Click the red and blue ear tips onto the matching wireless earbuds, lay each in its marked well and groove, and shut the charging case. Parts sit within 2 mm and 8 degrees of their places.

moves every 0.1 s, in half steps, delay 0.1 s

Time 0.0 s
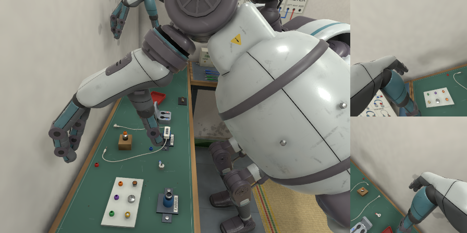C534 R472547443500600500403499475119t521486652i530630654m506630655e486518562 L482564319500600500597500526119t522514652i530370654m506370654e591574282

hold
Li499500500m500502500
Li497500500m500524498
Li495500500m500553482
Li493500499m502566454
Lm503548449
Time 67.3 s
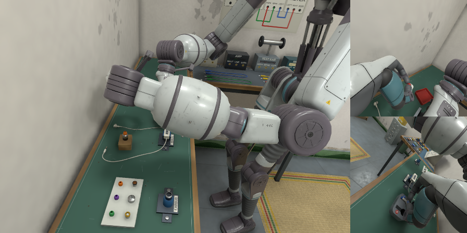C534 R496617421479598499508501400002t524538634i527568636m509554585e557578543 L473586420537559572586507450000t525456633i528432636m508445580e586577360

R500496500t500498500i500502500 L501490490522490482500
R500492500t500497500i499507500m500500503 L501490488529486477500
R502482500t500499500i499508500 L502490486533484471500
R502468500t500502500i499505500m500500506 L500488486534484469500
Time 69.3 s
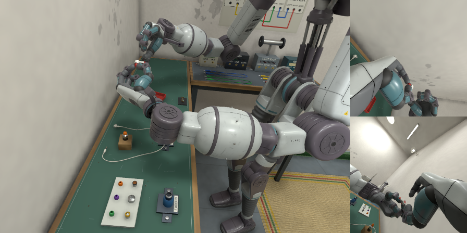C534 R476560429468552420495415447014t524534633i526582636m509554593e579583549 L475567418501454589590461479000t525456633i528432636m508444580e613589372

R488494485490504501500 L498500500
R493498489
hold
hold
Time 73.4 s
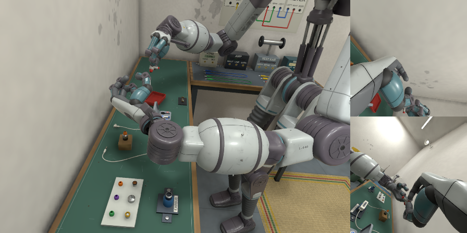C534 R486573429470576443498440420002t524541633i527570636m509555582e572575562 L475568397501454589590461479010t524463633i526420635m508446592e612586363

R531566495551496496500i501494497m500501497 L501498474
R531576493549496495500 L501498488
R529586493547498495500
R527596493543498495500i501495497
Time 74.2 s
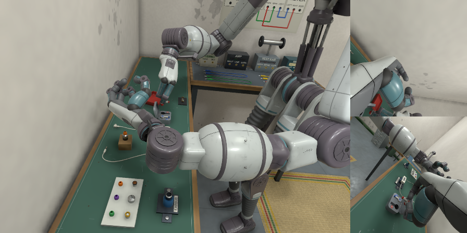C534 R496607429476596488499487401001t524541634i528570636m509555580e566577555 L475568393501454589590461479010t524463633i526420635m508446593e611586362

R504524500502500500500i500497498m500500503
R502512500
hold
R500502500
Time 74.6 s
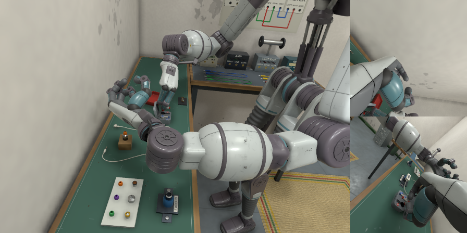C534 R497611429476596489499488401002t524541634i527570636m509555583e567577554 L475568393501454589590461479010t524463633i526420635m508446593e611586362

hold
hold
hold
R500504500500496498500
R500510500503490494500
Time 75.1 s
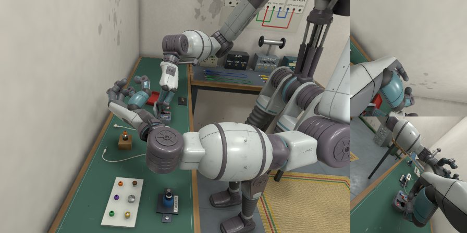C534 R497611429477597488500488401002t524540634i527570636m509555583e567577554 L475568393501454589590461479010t524463633i526420635m508446593e611586362

R500514500503490494500
R498516500502492496500
R500516498
R500514498502498498500 L500500500
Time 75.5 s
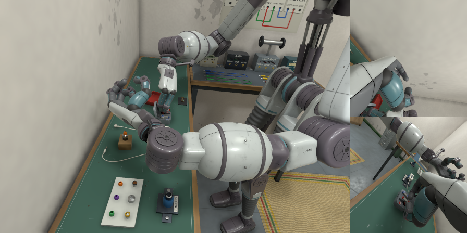C534 R497614429480597489506490401002t524540634i527570636m509555583e564576554 L475568393501454589590461479010t524463633i526420635m508446593e611586362

R502514500
R500510500500500500500
hold
R500502500
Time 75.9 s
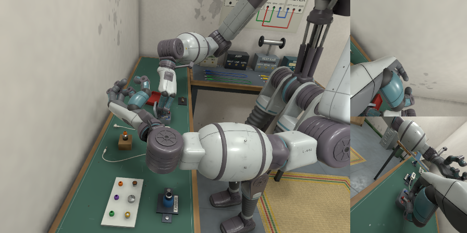C534 R497617429481598489506490401002t524541634i527570636m509555583e565577553 L475568393501454589590461479010t524463633i526420635m508446593e611586362

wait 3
R500502500t500502499i500499499
Rt500501500i500499500
Rt500499500i500501500
hold
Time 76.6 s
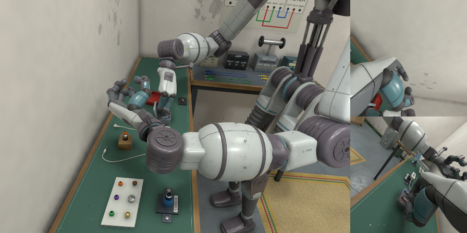C534 R497617429481597489506490401002t524541634i527570636m509555583e565577553 L475568393501454589590461479010t524463633i526420635m508446593e611586362

R500496500t500498500i500502500
R500490500t500497500i499506500m500499504
R502480502t500499500m500499506
R502470502t500501500m500500507e489492507
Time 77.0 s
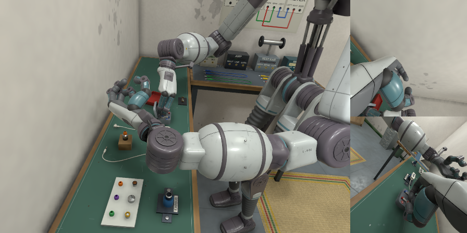C534 R497615429480597489506490401006t524538634i527574636m509554585e564577553 L475568393501454589590461479010t524463633i526420635m508446593e611586362

R498458500m500500505e481490504
R488448497502502500500m500500504e474490495
R471448489508504505500t500501499e464494478
R456456483511508509500e458496463
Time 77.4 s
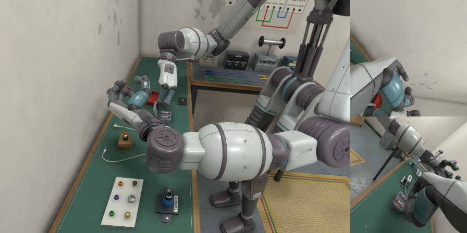C534 R495606429480597490505491401005t524540634i526577636m509554592e559575552 L475568394501454589590461479010t524463633i526420635m508446593e611586362

R454488483513508509500
R457514485511508507500
R467526490
R478520496502502502500
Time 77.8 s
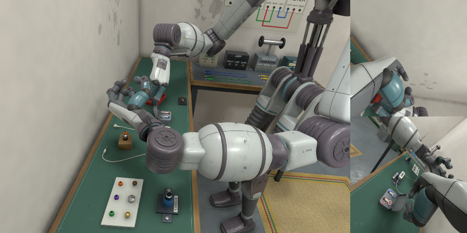C534 R486605426474597500500500400005t524540633i526577636m509554592e554575545 L475568393501454589590461479010t524463633i526420635m508446593e611586362

R488512499
R494508499500500502500
hold
hold
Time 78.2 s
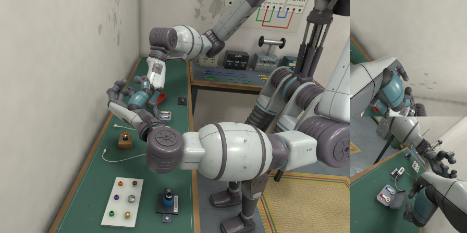C534 R483607426473596500499500400005t524540633i526577636m509554592e554576545 L475568394501454589590461479010t524463633i526420635m508446593e611586362

hold
R500514500
R500528500502500500500
R510522499
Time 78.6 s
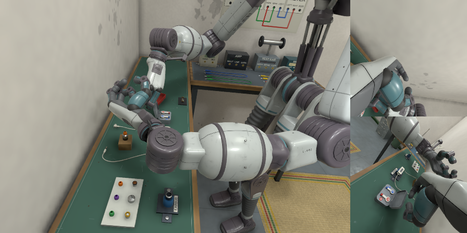C534 R483609426473596500499500400005t524540633i526577636m509554592e555576544 L475568393501454589590461479010t524463633i526420635m508446593e611586362

R522504500
R536492500
R546492501e520504516
R548498501e522504517
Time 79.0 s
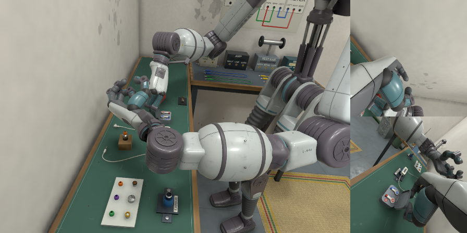C534 R489610426473596501499500400005t524540633i526577636m509554592e558577546 L475568393501454589590461479010t524463633i526420635m508446593e611586362

R544508501e527506513
R536516500e527508509
R528520499e521508506
R522520498500500500500
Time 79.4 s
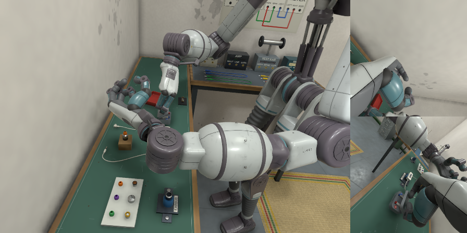C534 R497612426473596501499501400005t524540633i526577636m509554592e563578548 L475568393501454589590461479010t524463633i526420635m508446593e611586362

R512518499
R506516499
R504520500
R502522502
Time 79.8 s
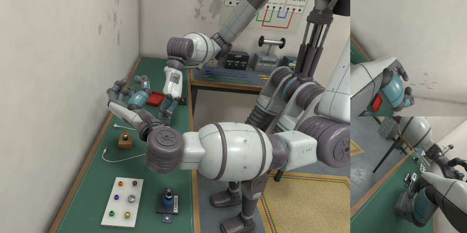C534 R499615426472596500499500400004t524540633i527576634m509554592e565579548 L475567393501454589590461479010t524463633i526420635m508446593e611586362

R502526502
R502522502t500501500i500500501
Rt500503500i500498501m500500497
Rt500504499i500497500m500499496
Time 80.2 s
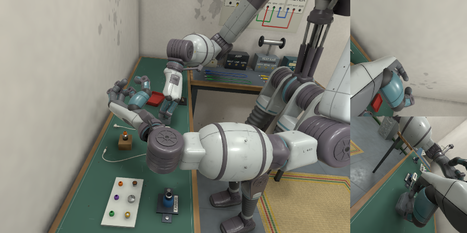C534 R500616425473596500499499400003t524541632i527575633m509554592e566580548 L475568394501454589590461479010t524463633i526420635m508446593e611586362

Rt501504499
Rm500500496
Ri500499502m500500496
R501514506t501499501
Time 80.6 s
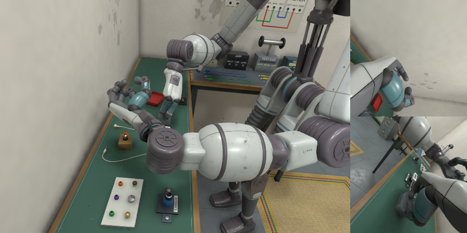C534 R500616425473596499499499400000t524545631i527573632m509554587e566580548 L475568393501454589590461479010t524463633i526420635m508446593e611586362

R497490506t500496502i499502503m500499500
R489460505t500491502i499507503m500500505e478490502
R476426501t499489502i498510502m500501507e458484497
R468410500t500491501i499509501e451480493
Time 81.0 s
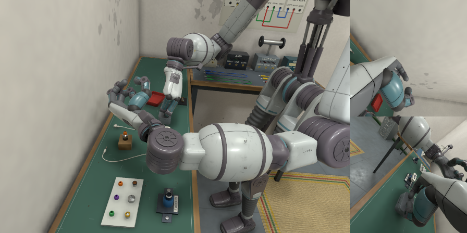C534 R498611426473596500499500400006t525539633i526578635m509553588e562578548 L475568394501454589590461479010t524463633i526420635m508446593e611586362

R472428501m500501503e457484489
R476448499t500498500e467486490
R486474500
R492486499
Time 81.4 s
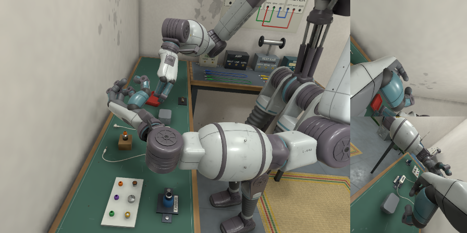C534 R493597426473596501499500400016t524533633i526585635m509554593e555575546 L475568393501454589590461479010t524463633i526420635m508446593e611586362

hold
hold
R500500500
hold
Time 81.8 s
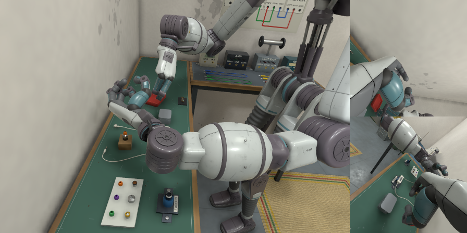C534 R492596426473596501499501400016t524533633i526585635m509554593e554575546 L475568393501454589590461479010t524463633i526420635m508446593e611586362

hold
hold
hold
hold
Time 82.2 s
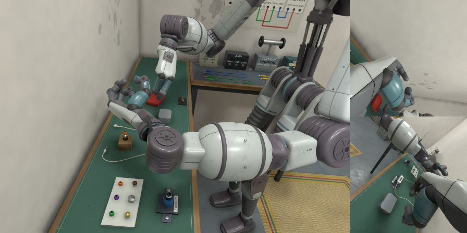C534 R492596426473596501499500400016t524533633i526585635m509554593e554575546 L475568393501454589590461479010t524463633i526420635m508446593e611586362

hold
hold
hold
hold
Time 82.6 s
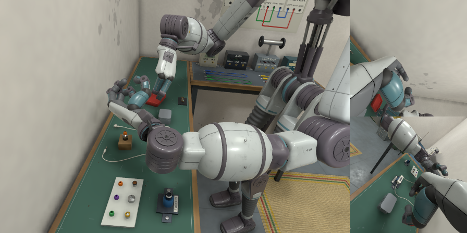C534 R492596426473596501499500400016t524533633i526585635m509554593e554575546 L475568393501454589590461479010t524463633i526420635m508446593e611586362

done
